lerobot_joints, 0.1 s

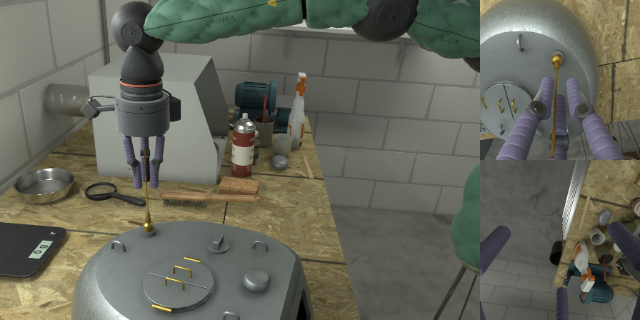R joints -30 21 14 82 -18 75 36, 495 7 468, 0 0 -100, 0 100 0, 102. L joints 48 52 -1 39 -14 75 -166, 475 731 255, 0 0 -100, 87 -49 0, 17. Torso joints 415. Camera -78 1029 587, 66 -61 -42, -66 -75 6
{"right_j1.pos": -30.0, "right_j2.pos": 21.0, "right_j3.pos": 13.6, "right_j4.pos": 81.6, "right_j5.pos": -17.9, "right_j6.pos": 74.9, "right_j7.pos": 36.4, "right_grip.pos": 100, "left_j1.pos": 48.2, "left_j2.pos": 52.2, "left_j3.pos": -1.1, "left_j4.pos": 38.8, "left_j5.pos": -13.8, "left_j6.pos": 75.2, "left_j7.pos": -165.7, "left_grip.pos": 16, "t1.pos": 414.6}

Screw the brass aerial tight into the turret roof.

{"right_j1.pos": -30.0, "right_j2.pos": 21.0, "right_j3.pos": 13.6, "right_j4.pos": 81.6, "right_j5.pos": -17.9, "right_j6.pos": 74.9, "right_j7.pos": 36.4, "right_grip.pos": 100, "left_j1.pos": 48.3, "left_j2.pos": 51.9, "left_j3.pos": -0.9, "left_j4.pos": 39.0, "left_j5.pos": -13.5, "left_j6.pos": 74.7, "left_j7.pos": -158.8, "left_grip.pos": 16, "t1.pos": 414.6}
